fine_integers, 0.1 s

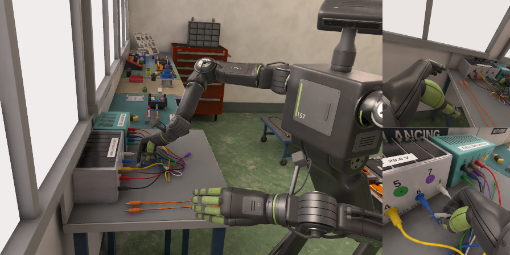R 549 -387 19, 44 9 -89, 22 -98 1, 6, tips 15 32 124, 15 63 126, 6 44 74, -10 40 66, -21 39 59. L 526 161 191, -2 -85 -53, -96 17 -23, 96, tips 15 12 123, 21 -106 124, 4 -106 125, -13 -107 122, -28 -104 102. Base. Camera 872 685 602, -42 -83 -36, -90 42 6
54898,-38714,1913,-29962,-3330,-7105,638,1530,3177,12405,1548,6254,12589,630,4377,7439,-969,4010,6577,-2120,3918,5937,52612,16132,19108,13806,-18742,10216,9600,1505,1199,12309,2111,-10567,12423,400,-10620,12530,-1256,-10690,12154,-2816,-10436,10222,0,0,0

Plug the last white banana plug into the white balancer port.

54873,-38703,1874,-29960,-3328,-7096,641,1502,3129,12417,1542,6249,12595,627,4361,7430,-971,4009,6583,-2095,3921,5947,52598,16130,19103,13814,-18748,10203,9600,1503,1195,12310,2112,-10563,12425,400,-10616,12531,-1257,-10692,12153,-2816,-10434,10224,18,0,6
